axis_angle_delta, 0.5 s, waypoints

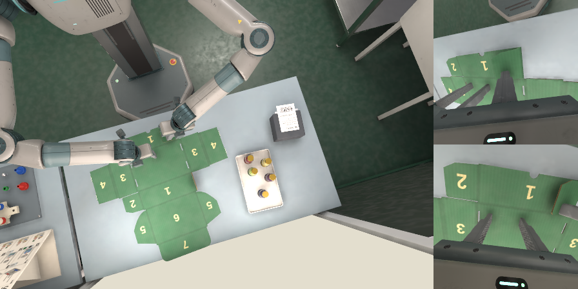R 591 -54 15, 0 0 -100, 0 100 0, 72. L 539 75 31, -1 -41 -91, 1 91 -41, 0. Base. Camera 798 202 1132, -14 5 -99, 34 94 0

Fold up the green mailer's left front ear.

right position: -0.1 -0.1 -1.3; rotation: -0.06 0.91 -0.42 0.1; gripper: 7.3
left position: 3.1 2.5 4.9; rotation: 1.00 -0.02 0.00 9.2
base: 0.0 0.0 0.0
